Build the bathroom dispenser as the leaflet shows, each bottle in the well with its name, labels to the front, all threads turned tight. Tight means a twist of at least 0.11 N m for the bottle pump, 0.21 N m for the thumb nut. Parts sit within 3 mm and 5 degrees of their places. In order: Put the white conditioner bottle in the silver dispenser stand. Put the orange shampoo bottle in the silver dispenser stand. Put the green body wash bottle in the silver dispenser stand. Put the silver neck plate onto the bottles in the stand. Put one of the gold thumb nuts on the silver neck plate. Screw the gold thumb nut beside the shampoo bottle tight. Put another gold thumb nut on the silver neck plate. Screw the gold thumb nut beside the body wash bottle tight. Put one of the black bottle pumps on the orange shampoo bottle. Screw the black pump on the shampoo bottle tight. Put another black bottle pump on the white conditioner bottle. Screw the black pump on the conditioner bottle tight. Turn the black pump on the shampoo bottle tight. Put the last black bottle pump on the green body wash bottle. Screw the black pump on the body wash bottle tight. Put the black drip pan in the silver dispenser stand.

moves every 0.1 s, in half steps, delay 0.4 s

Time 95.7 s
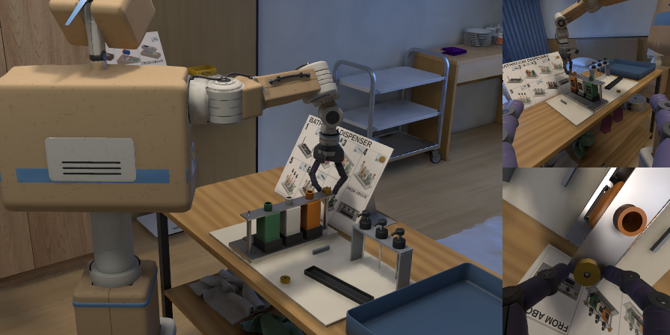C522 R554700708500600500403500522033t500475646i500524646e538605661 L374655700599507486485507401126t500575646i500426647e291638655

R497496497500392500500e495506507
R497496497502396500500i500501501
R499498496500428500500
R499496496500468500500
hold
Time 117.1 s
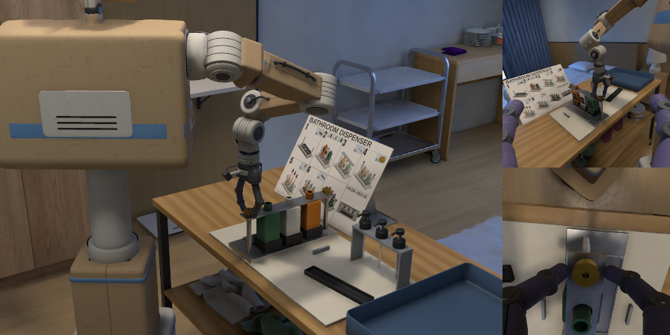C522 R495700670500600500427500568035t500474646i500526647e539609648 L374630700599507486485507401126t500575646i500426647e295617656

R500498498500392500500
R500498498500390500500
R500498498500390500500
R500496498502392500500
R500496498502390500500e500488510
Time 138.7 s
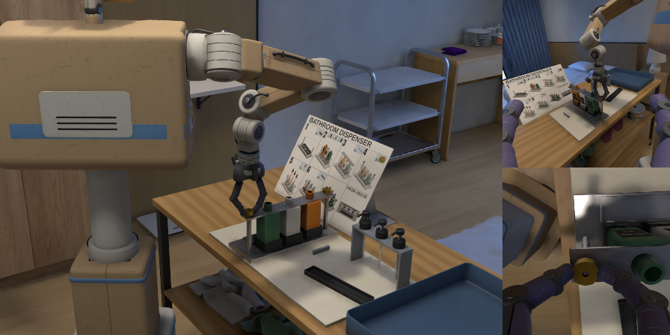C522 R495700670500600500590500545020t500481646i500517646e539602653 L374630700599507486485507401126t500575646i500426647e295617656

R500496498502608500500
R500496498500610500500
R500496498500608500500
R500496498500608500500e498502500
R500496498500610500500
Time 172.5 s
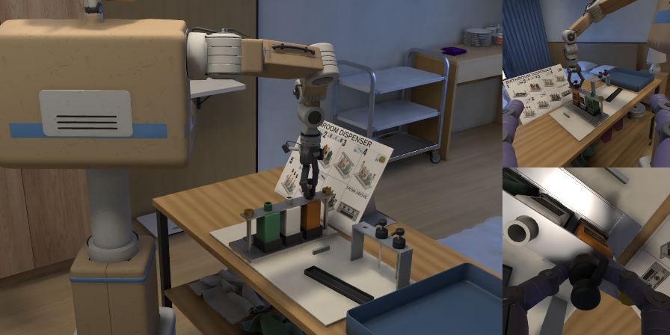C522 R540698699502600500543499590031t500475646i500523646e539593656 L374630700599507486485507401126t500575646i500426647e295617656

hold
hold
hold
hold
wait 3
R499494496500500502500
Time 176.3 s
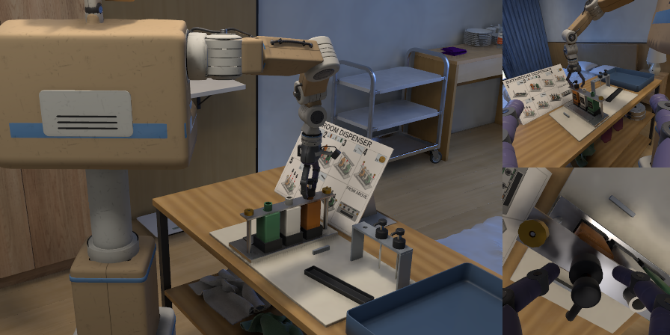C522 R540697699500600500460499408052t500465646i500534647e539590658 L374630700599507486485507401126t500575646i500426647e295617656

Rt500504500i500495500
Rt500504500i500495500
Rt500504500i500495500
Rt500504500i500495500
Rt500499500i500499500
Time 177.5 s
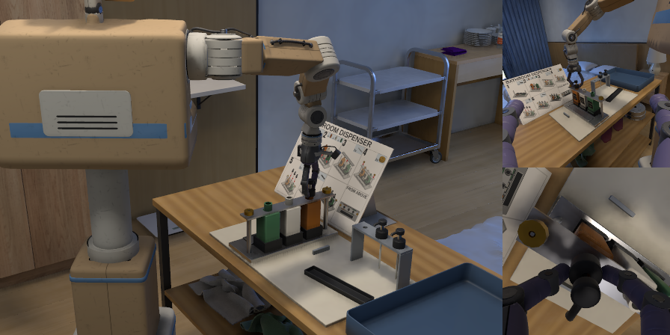C522 R540698699500600500460499409028t500477645i500521646e539590658 L374630700599507486485507401126t500575646i500426647e295617656

R499496496500608500500
R499496496500606500500
R499496496500608500500
R499496496500606500500
R499496496500608500500e497508503
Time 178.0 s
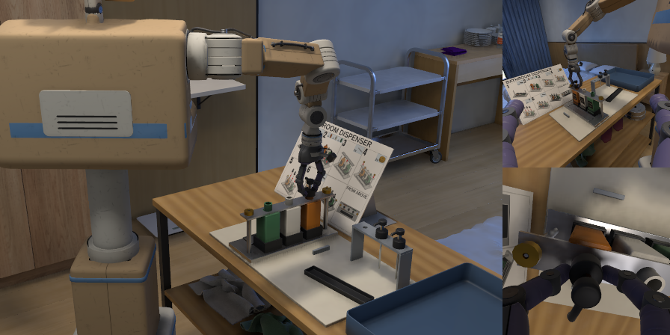C522 R540698699500600500416500445027t500478645i500521646e540593656 L374630701599507486485507401126t500575646i500426647e295617656

R497496497500608500500
R497496497500606500500
R499496496500608500500
R498494498500608500500
R498494498500606500500
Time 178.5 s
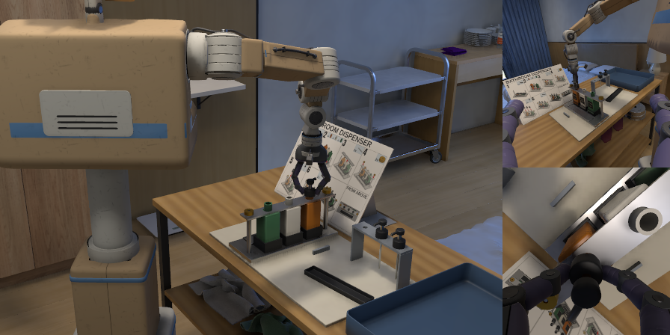C522 R540698699500600500407500537027t500478645i500521646e540595655 L375630700599507486485507401126t500575646i500426647e295617656

R498494498500606500500
R498494498500606500500
R497494497500606500500
R498494498500606500500e495506503
R498494498500598500500
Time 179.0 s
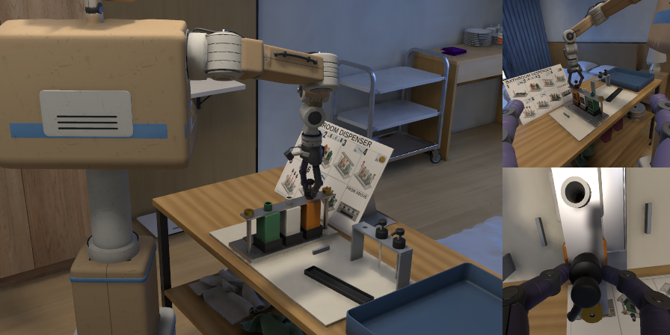C522 R540698699500600500478500597027t500478645i500521646e540599653 L375630700599507486485507401126t500575646i500426647e295617656

R498494498502564500500
R498494498502526500500
hold
R498494498500500500500
Rt500514495i500479492
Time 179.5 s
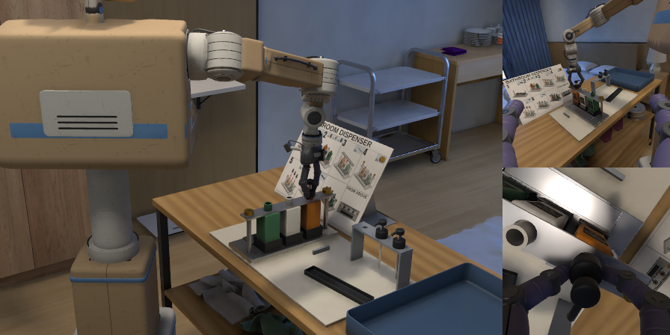C522 R540698699500600500563500578027t500477645i500521646e540601652 L375630700599507486485507401126t500575646i500426647e295617656

Rt500505499i500493498
Rt500499500i500501500
Rt500497500i500503500
Rt500496500i500505500
Rt500484500i500518500
Ri500516500
Rt500490500i500511500
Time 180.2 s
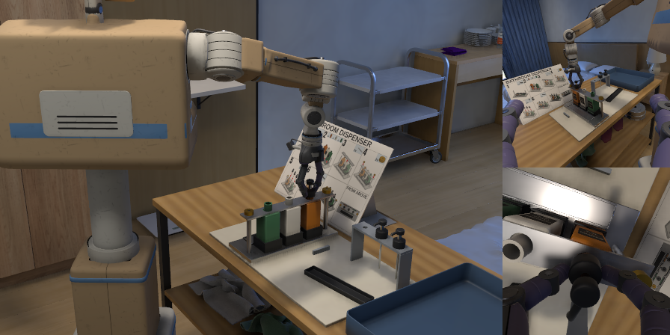C522 R540698699500600500567500575032t500475646i500523646e540601652 L375630700599507486485507401126t500575646i500426647e295617656

Rt500498500i500504500
hold
hold
R497496497
hold
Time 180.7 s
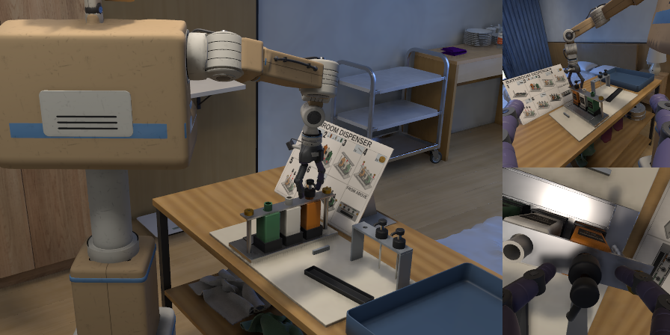C522 R540697699500600500566500575062t500461646i500539647e540601652 L374630700599507486485507401126t500575646i500426647e295617656

R499498496
R501500496500492500500
R500500498500454500500
R500498498500414500500
R500496498500394500500
R497496497500386500500
R497496497500386500500
R499496496500386500500e497484513
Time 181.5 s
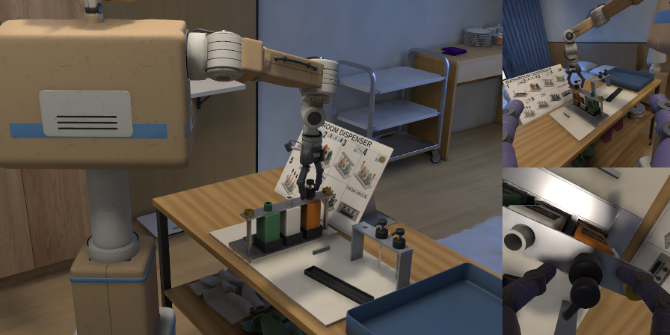C522 R541698699500600500541500591062t500461646i500539647e540601653 L374630700599507486485507401126t500575646i500426647e295617656

R500496498500386500500
R498496498500388500500
R497498497500386500500
R497496497500386500500
R500496498500386500500
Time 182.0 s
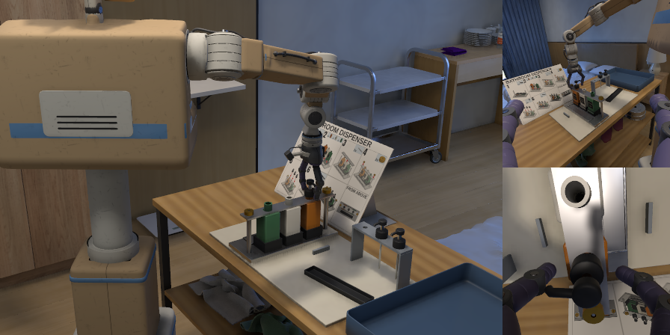C522 R541698699500600500443500582062t500461646i500539647e540597654 L374630700599507486485507401126t500575646i500426647e295617656

R498496498500386500500
R500496498500386500500e493484514
R499496496500386500500
R500496498500388500500
R497498497500388500500
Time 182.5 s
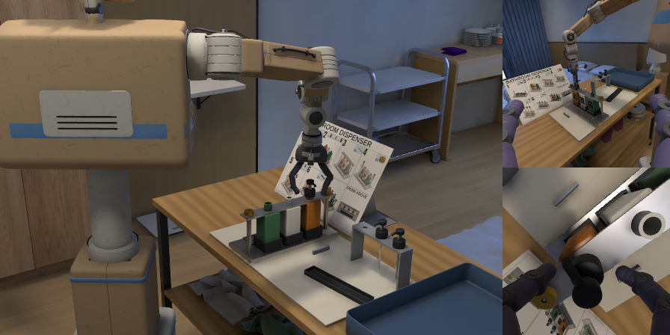C522 R540698699500600500400500494062t500461646i500539647e540594656 L374630700599507486485507401126t500575646i500426647e295617656

R497498497500388500500
R498496498500388502500
R500496498500386500500
R500496498502388500500e498500500
R499496496502384500500
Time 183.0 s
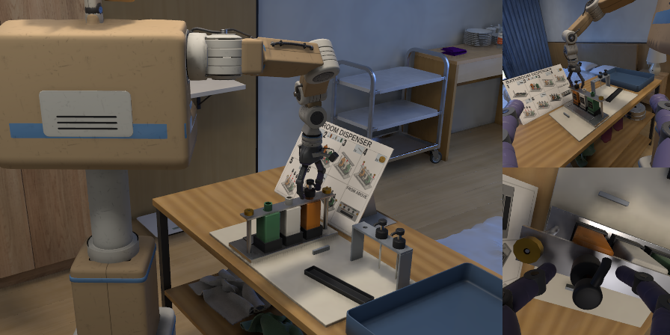C522 R540698699500600499453500412062t500461646i500539647e539591658 L374630700599507486485507401126t500575646i500426647e295617656

R501496494500384500500e498504502
R500496498500386500500
R500498498500388500500e495504505
R498496498500388500500
R499496496500396500500
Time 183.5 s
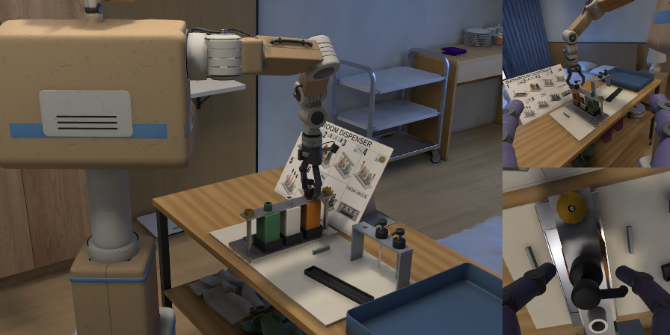C522 R540698699500600500552500415062t500461646i500539647e539589658 L374630700599507486485507401126t500575646i500426647e295617656

R498496498500432500500
R497498497500474500500
hold
hold
R500496498t500505500i500495500
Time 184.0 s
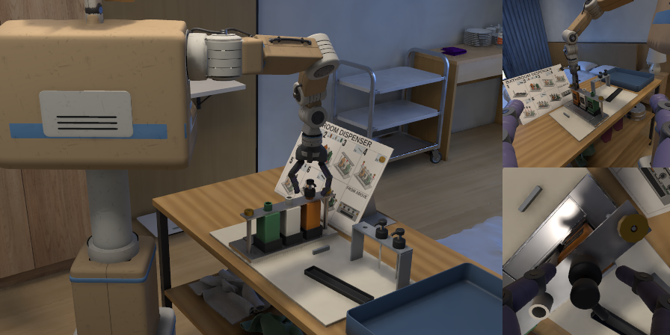C522 R541698699500600500599500484062t500461646i500539647e538589659 L374630700599507486485507401126t500575646i500426647e295617656

hold
Rt500505500i500495500
Rt500505500i500495500
Rt500505500i500495500
Rt500505500i500495500
Rt500505500i500495500
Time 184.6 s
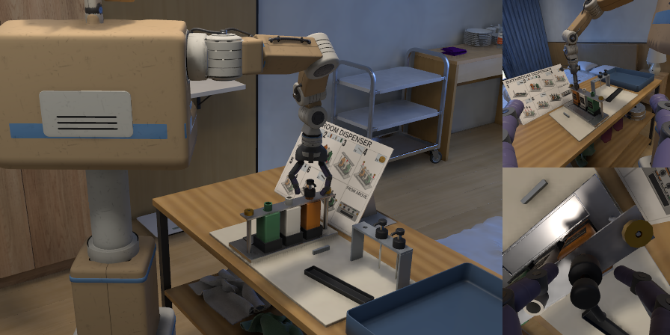C522 R540698699500600500599500489054t500465646i500535647e538588659 L374630700599507486485507401126t500575646i500426647e295617656

Rt500505500i500495500
Rt500505500i500495500
Rt500505500i500495500
Rt500505500i500495500
Rt500500499i500495500
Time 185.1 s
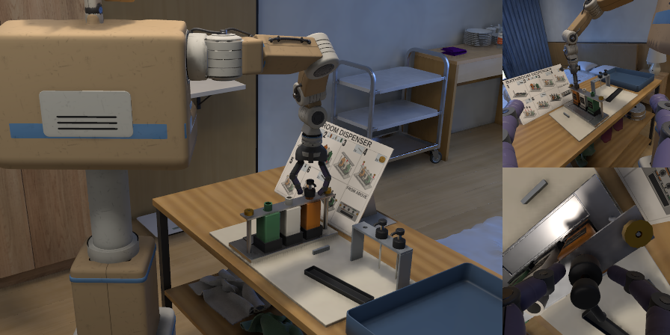C522 R540698699500600500599500489040t500472646i500528647e538588659 L374630700599507486485507401126t500575646i500426647e295617656

Rt500502499i500498499
Rt500510497i500488496
Rt500518494i500478491
Rt500522492i500472488
R499496496500506500500
R499496496500544500500i500472488
R499496496500584500500
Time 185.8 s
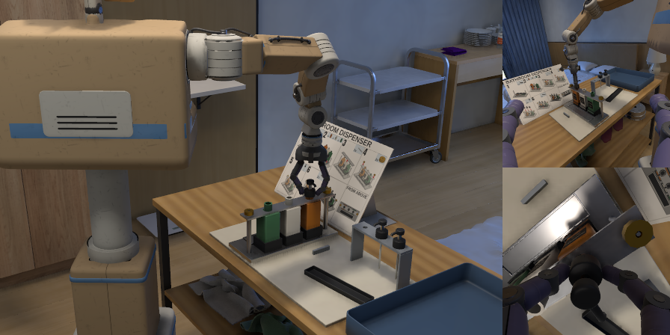C522 R540698699500600500599500489029t500477646i500522646e538588659 L374630700599507486485507401126t500575646i500426647e295617656

R500496498500606500500
R500496498500608500500
R500496498500610500500
R499496496500608498500
R499496496500608498500
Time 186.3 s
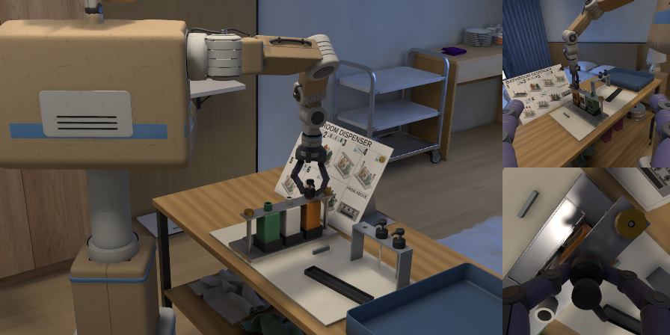C522 R540698699500600500587500451027t500478646i500522646e539590658 L374630700599507486485507401126t500575646i500426647e295617656

R500494498500610500500
R500494498502610500500
R498496498500610500500
R498494498500610500500
R498494498500610500500
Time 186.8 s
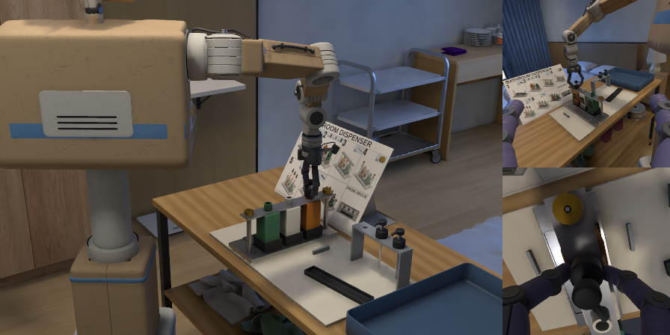C522 R540698699500600500508500400027t500478646i500522646e540594656 L374630701599507486485507401126t500575646i500426647e295617656

R500494498500608500500
R500494498500608500500
R498494498500608498500
R498494498500612500500
R498494498500610500500
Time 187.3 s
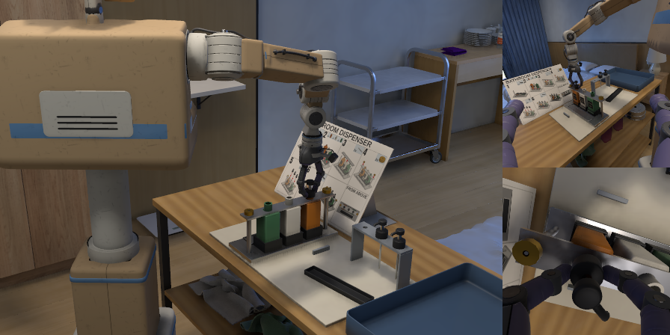C522 R540698699500600500420500439027t500479646i500522646e540598654 L375630700599507486485507401126t500575646i500426647e295617656

R498494498500610500500
R498494498500610500500e495506505
R500494498502608500500
R500494498502608498500
R500494498500604498500
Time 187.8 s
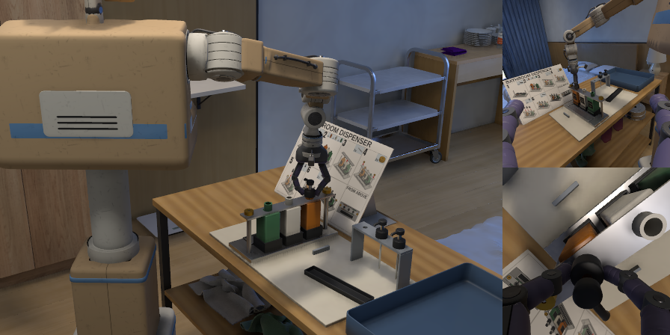C522 R540698699500600500406500533027t500479646i500522646e540601653 L375630700599507486485507401126t500575646i500426647e295617656

R500494500500568500500
hold
hold
hold
R500496498500500500500
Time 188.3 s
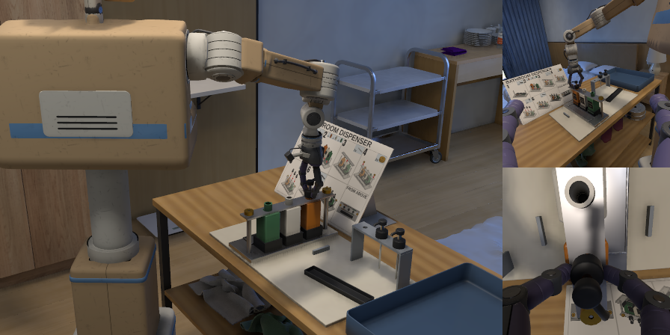C522 R540698699500600500470500595027t500479646i500522646e539603652 L374630700599507486485507401126t500575646i500426647e295617656

hold
hold
R500496498
R499496496500500500500
hold
hold
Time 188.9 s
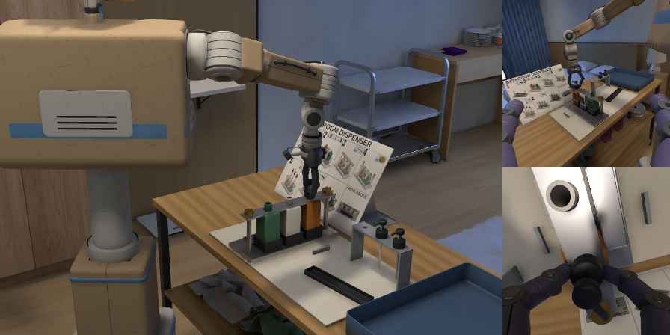C522 R540698699500600500476500597027t500479646i500522646e539603652 L374630700599507486485507401126t500575646i500426647e295617656

hold
R500496498t500513495i500479492
R500494498t500504499i500494499
R500492500502498500500t500499500i500501500
Rt500497500i500503500
R500494498t500495500i500505500
Rt500483499i500517499
Ri500514500
Rt500490500
hold
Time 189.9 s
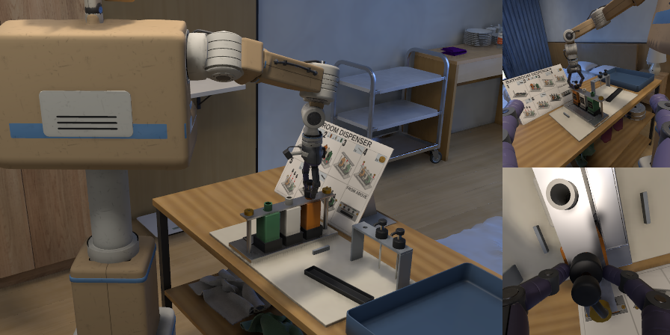C522 R541698699500600500475499597034t500474646i500525647e540603651 L374630700599507486485507401126t500575646i500426647e295617656

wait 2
R497498497
R497500497500490500500
R497500497500452500500
R500498498500412500500
R500496498500390500500
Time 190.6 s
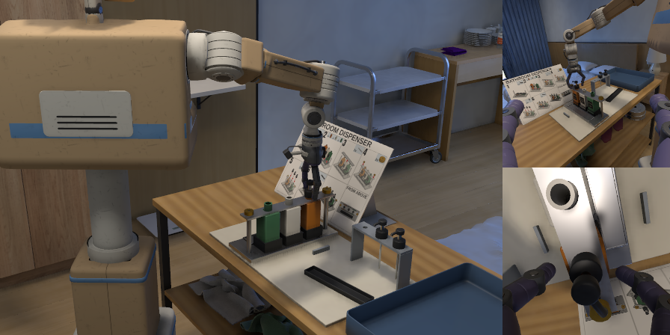C522 R541698699500600500475500597062t500460646i500539647e540603651 L374630700599507486485507401126t500575646i500426647e295617656

R499496496500388498500
R497496497500390500500
R499498496500388500500
R498498498500388500500
R498496498502390500500
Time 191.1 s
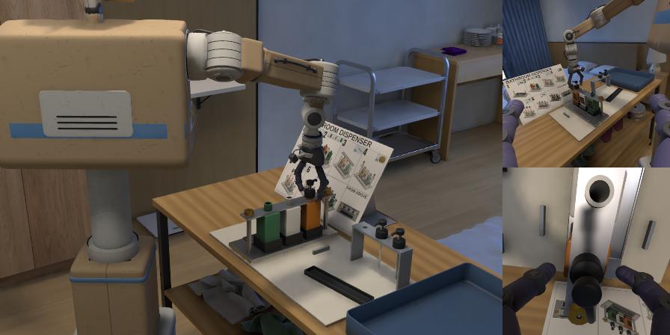C522 R540698699500600500423500564062t500460646i500539647e540601652 L374630700599507486485507401126t500575646i500426647e295617656

R497496497502390500500
R499496496500390500500
R499496496500388500500e495484515
R498496498500386500500
R498496498500390500500
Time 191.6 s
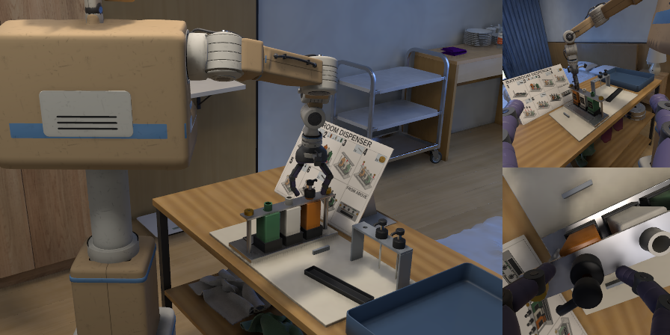C522 R540698699500600500405500470062t500460646i500539647e540599653 L374630700599507486485507401126t500575646i500426647e295617656

R499496496500390500500
R499496496502390500500
R500496498502388500500
R499498496500390500500
R498496498500390500500
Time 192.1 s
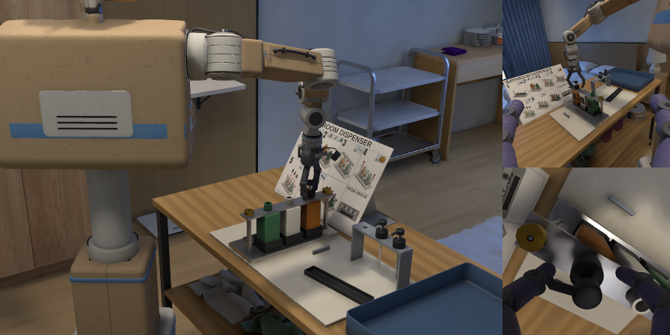C522 R540698699500600499474499403062t500460646i500539647e540595656 L374630700599507486485507401126t500575646i500426647e295617656

R498496498500390500500
R499496496500398500500
R499496496502438500500
hold
hold
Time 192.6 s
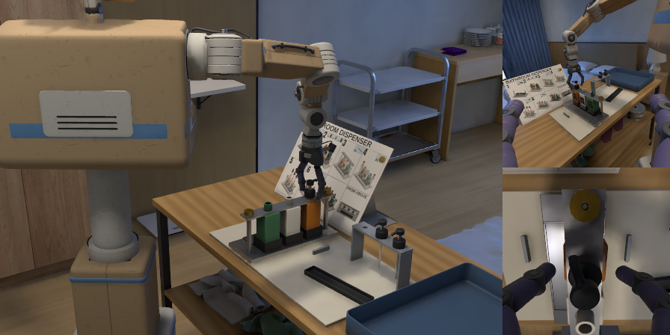C522 R540698699500600500559500419062t500460646i500539647e539593657 L374630700599507486485507401126t500575646i500426647e295617656

R500498498
hold
hold
Rt500505500i500495500
hold
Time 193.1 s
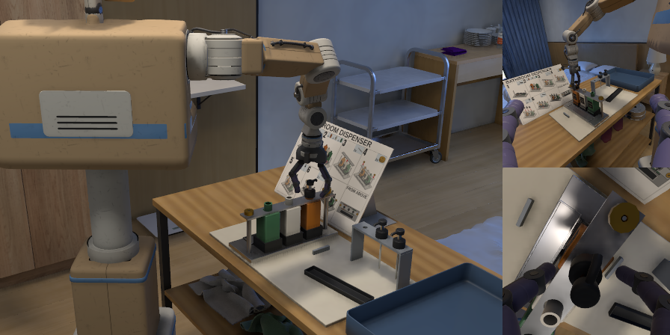C522 R541698699500600500590500457062t500460646i500539647e539591657 L374630700599507486485507401126t500575646i500426647e295617656

Rt500505500i500495500
Rt500505500i500495500
Rt500505500i500495500
Rt500505500i500495500
Rt500506500i500495500
Rt500506500i500495500
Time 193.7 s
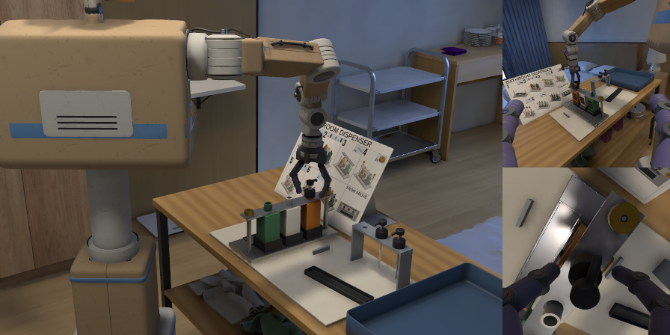C522 R541698699500600500590500456051t500466646i500533647e539591657 L374630700599507486485507401126t500575646i500426647e295617656

Rt500506500i500495500
Rt500506500i500495500
Rt500506500i500495500
Rt500500499i500495500
Rt500499499i500498500
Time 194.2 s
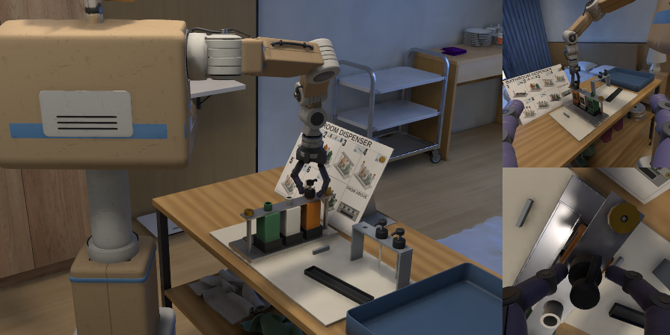C522 R541698699500600500590500456035t500475646i500526647e539591657 L374630700599507486485507401126t500575646i500426647e295617656

Rt500510497i500489496
Rt500519494i500479492
Rt500523492i500472488
R499496496500510500500
R499496496500546500500
R499496496500584500500i500472488
R499496496500604500500
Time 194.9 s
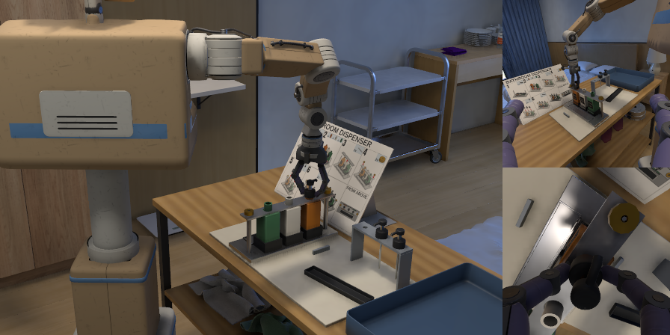C522 R540699699500600500590500456027t500478646i500521646e539591657 L374630700599507486485507401126t500575646i500426647e295617656

R499496496500610500500e497508503
R499496496500610500500
R500496498500606500500
R499496496500606500500
R497494497500606500500
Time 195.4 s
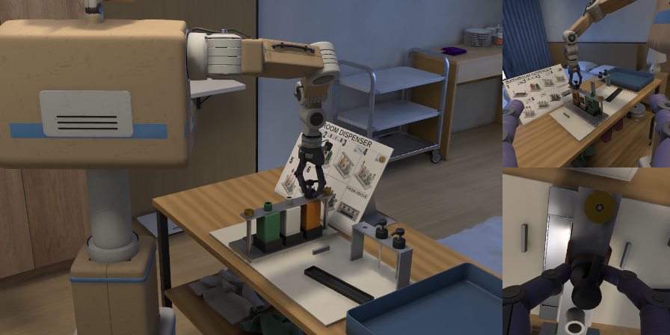C522 R540699699500600500550500413026t500479646i500521646e540593656 L375630700599507486485507401126t500575646i500426647e295617656

R498494498500606500500
R498496498500606500500
R498494498500606500500
R498494498500606500500
R498494498500606500500
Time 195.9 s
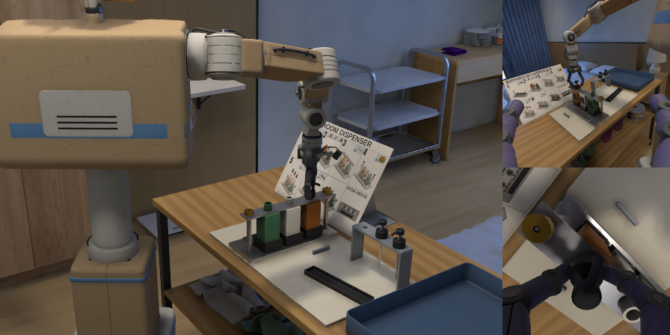C522 R540699699500600500456500410026t500479646i500522646e540596654 L375630700599507486485507401126t500575646i500426647e295617656

R498494498500608500500
R498494498500606500500
R498494498500606500500
R498494498500606500500
R500494498500608500500
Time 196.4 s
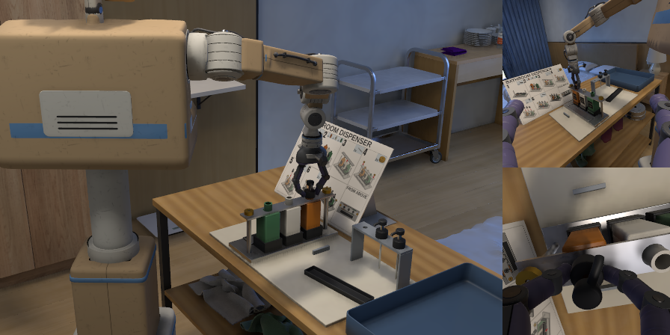C522 R540699699500600500401500485026t500479646i500522646e540600653 L375630700599507486485507401126t500575646i500426647e295617656

R500494498502606500500e498504502
R500494498502606500500
R500492498500606500500
R500494498500606500500
R500494500500608500500
